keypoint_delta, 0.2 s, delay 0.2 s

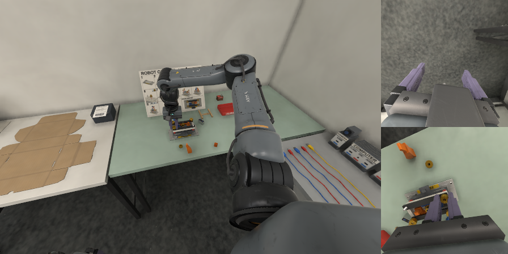R -93 557 585, 0 100 0, -99 0 -10, 20. L -321 673 1, 0 100 0, 10 0 99, 94. Base. Head -84 44. Camera 1448, 0 69 72, 100 0 0

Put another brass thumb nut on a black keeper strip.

R500501500515500501485500498 L500500500 B500500500
